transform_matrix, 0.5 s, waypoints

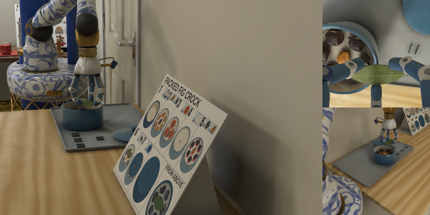R 614 117 910, 2 0 -100, 94 -35 1, 44, tips 0 -29 146, 26 15 146, -27 16 146. Base. Camera 2337 -142 1341, -93 27 -25, 28 96 1
matrix: 0.346 0.938 0.015 0.614 0.938 -0.346 0.003 0.117 0.008 0.013 -1.000 0.910; gripper: 0.044; thumb: 0.000 -0.029 0.146; index: 0.026 0.015 0.146; middle: -0.027 0.016 0.146
base: 0.000 0.000 0.000

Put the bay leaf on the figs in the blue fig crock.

matrix: 0.534 0.846 -0.002 0.549 0.846 -0.534 -0.004 0.107 -0.005 0.000 -1.000 0.898; gripper: 0.029; thumb: 0.000 -0.028 0.146; index: 0.023 0.015 0.145; middle: -0.024 0.013 0.145
